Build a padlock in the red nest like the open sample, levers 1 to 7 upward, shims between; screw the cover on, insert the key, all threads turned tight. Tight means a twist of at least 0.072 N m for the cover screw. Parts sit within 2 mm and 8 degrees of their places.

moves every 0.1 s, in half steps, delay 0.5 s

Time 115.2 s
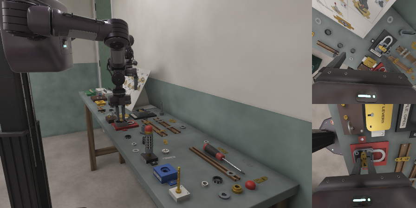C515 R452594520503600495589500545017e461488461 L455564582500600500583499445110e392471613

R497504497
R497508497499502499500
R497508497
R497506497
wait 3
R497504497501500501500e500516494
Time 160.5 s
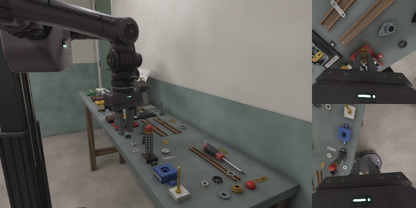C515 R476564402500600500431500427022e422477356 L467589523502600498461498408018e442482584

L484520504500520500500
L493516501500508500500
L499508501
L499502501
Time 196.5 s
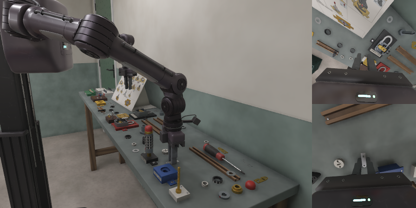C515 R514604427500600500529500404014e461494393 L455564581500600500584500445018e391478613

R496502498500550500500
R497502503500536500500
R498502510500522500500
R502502523
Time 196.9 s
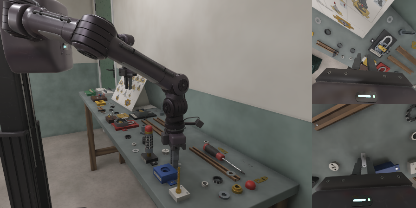C515 R515604423500600500515500401014e460495392 L455564581500600500583500445018e391478613

R507502540
R510502554
R511502561
R511502561
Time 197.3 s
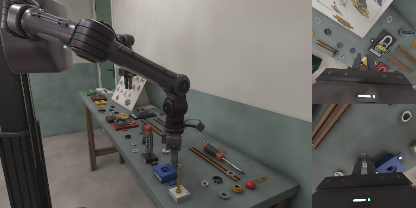C515 R515604423500600500480500402014e459497392 L455564581500600500583500445018e391478613

R510502562
R510502562
R510502560
R510502560
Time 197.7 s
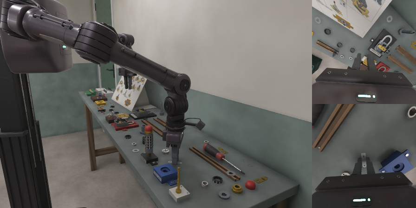C515 R517604429500600500477500403014e461498396 L455564581500600500583500445018e392478613

R511502561
R511502561
R508502558
R508502558
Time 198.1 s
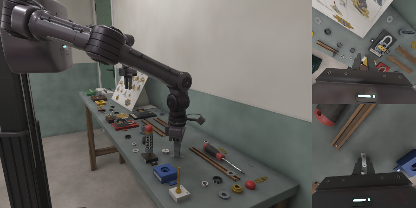C515 R520604441500600500477500403013e464500406 L455564581500600500583500445018e391478613

R510502557
R509502547
R503502535501496499500
R499502520501484499500
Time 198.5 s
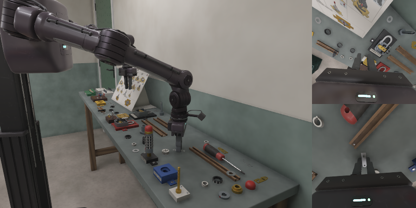C515 R523604453500600499477499403013e466501418 L455564581500600500584500445018e391478613

R497502508501474499500
R494502503503482500500
R494502500501494501500
hold
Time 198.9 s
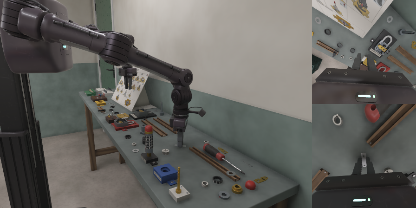C515 R525604464500600499478499403013e466502434 L455564581500600500584500445018e391478613

R493502498
hold
hold
R493502498500474500500
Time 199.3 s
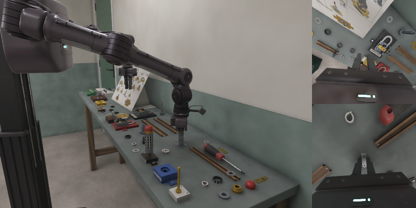C515 R526604466500600500490500400015e466502435 L455564581500600500584500445018e391478613

R493502498500450500500
R492502497500442500500
R493502496500440500500
R494502494500440500500
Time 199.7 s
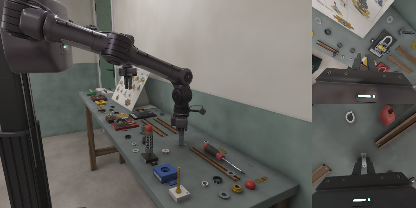C515 R526604466500600500490500400014e466502435 L455564581500600500584500445018e391478613

R494502494500440500500
R496502496500442500500
R496502496500442500500
R496502496500442500500
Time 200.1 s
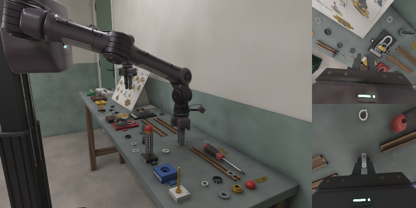C515 R526604466500600500525500403014e467500435 L455564581500600500584500445018e391478613

R496502496500446500500
R493502498500462500500
R486502500500476500500
R473502506500488500500
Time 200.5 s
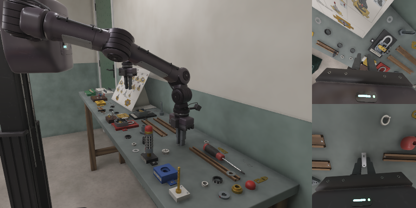C515 R526604466500600500565500424014e467498435 L455564581500600500584500445018e391478613

R460502513
R450502520
R446502524
R443502527
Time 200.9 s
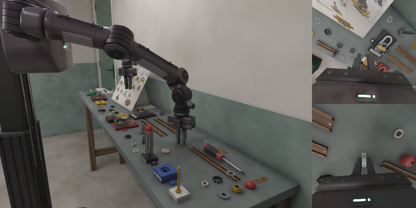C515 R526604466500600500585500448014e468496435 L455564581500600500584500445018e391478613

R444502525
R446502524
R446502524
R448502524
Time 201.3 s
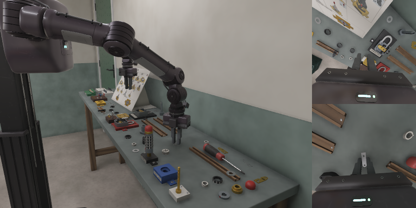C515 R518604470500600500588500453014e469493429 L455564581500600500583500445018e391478613

R447502526
R446502524
R446502524
R450502523
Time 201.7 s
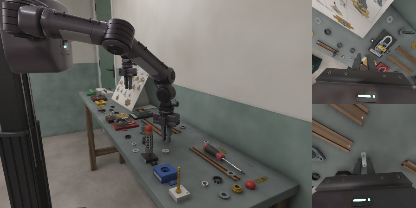C515 R509604475500600500588500453014e469493426 L455564581500600500583500445018e391478613

R454502521
R467502515501502501500
R480502508501508501500
R490502504500522500500
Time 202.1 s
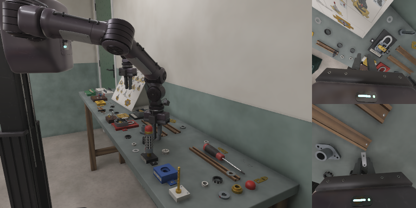C515 R497604481501600500588499452014e469493425 L455564581500600500584500445018e391478613

R494502500500536500500
R497502500501548501500
R501502499501554499500
R503502497500548500500
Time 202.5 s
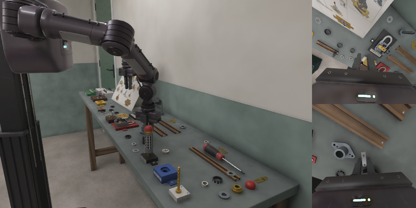C515 R489604485500600500587500451014e469494426 L455564581500600500584500445018e391478613

R502502496500534500500
R503502494499518499500
hold
R500502494500502500500
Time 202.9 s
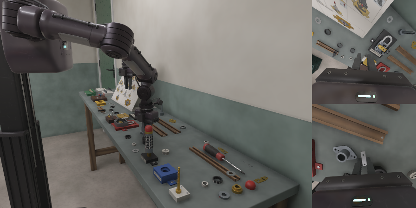C515 R488604486500600500573500432014e468496425 L455564581500600500584500445018e391478613

hold
hold
R502486493
R502466493500500500516
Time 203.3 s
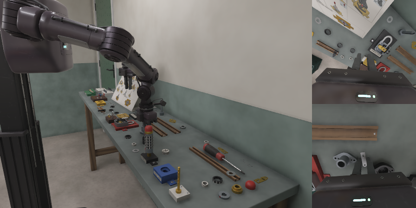C515 R488604486500600500553500415014e467498424 L455564581500600500584500445018e391478613

R504442499
R507434502
R514444506500502500500
R522464512
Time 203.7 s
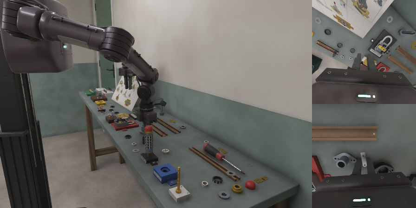C515 R488604486500600500553500415014e468498424 L455564581500600500584500445018e391478613

R529488516500502500500
R529510516
R519530512500502500500
R510540504
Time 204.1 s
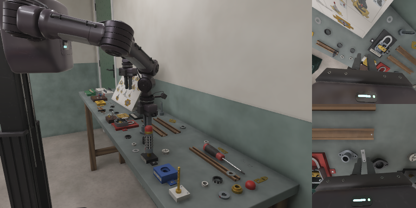C515 R489592486500600500553500415014e469492422 L455564581500600500583500445018e391478613

R501534499
R500520497
R499508496
hold
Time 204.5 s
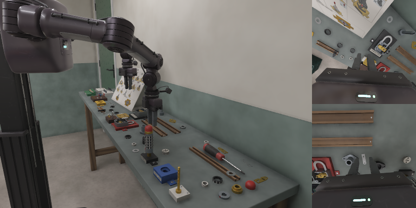C515 R495590490500600500552500414030e469492427 L455564581500600500584500445018e391478613

hold
hold
R499510501500500500469
R497522503500498500500
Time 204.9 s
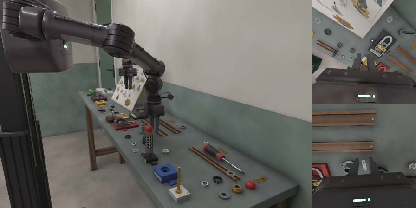C515 R497597491500600500551500414030e468496430 L455564581500600500584500445018e391478613

R497524503
R500522500
R499516499
R497508497
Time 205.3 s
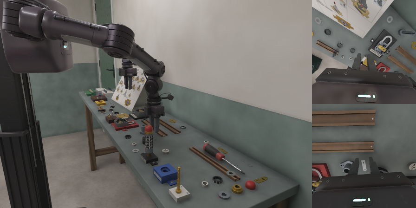C515 R497598490500600500551500414030e468496430 L455564581500600500584500445018e391478613

R497502497
R497502497
hold
hold
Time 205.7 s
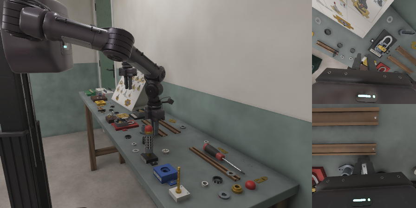C515 R497604491500600500552500414000e467499433 L455564581500600500584500445018e391478613

R489502491
R478502485
R460502475500500500500
R449502466
R443502463
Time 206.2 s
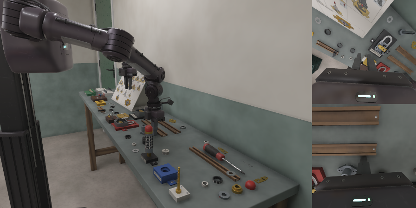C515 R497604491500600500552500414000e467499433 L455564581500600500584500445018e391478613

R443502463
R444502465
R442502465
R444502465
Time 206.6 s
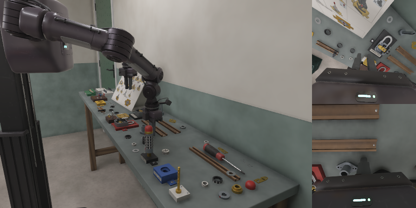C515 R491604488500600500552500414000e467499425 L455564581500600500584500445018e391478613

R450502468
R461502476
R472502482
R485502490
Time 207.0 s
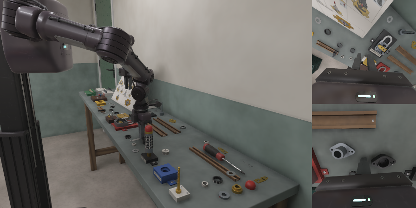C515 R479604481500600500552500414000e466499415 L455564581500600500583500445018e391478613

hold
hold
hold
R494502494
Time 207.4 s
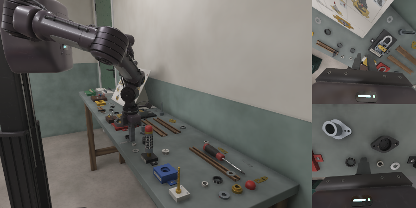C515 R470604475500600500552500414000e465500409 L455564581500600500584500445018e391478613

R488502490
R483502488
R485502490
R490502493
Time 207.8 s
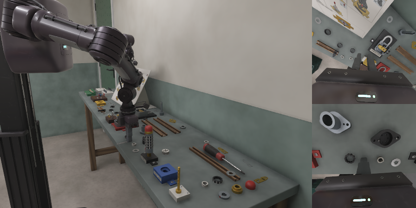C515 R468604474500600500552500414000e465500408 L455564581500600500584500445018e392478613

hold
hold
R497490497
R494480494
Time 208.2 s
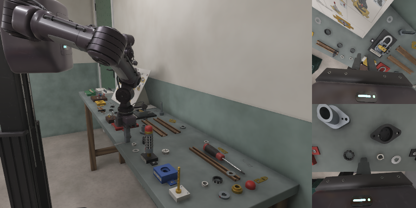C515 R466604473500600500552500414000e464500407 L455564581500600500583500445018e392478613

R486474491504500493500
R479474487507500487520
R472478482510500482500
R471482481512500481500
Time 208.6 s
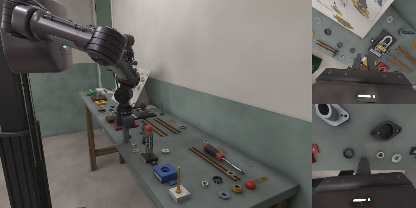C515 R465603472500600500552500414000e464500406 L455564581500600500584500445018e391478613

R472486482512500483500
R478488485509500486500e485492473
R485490490
R490494493502500496500
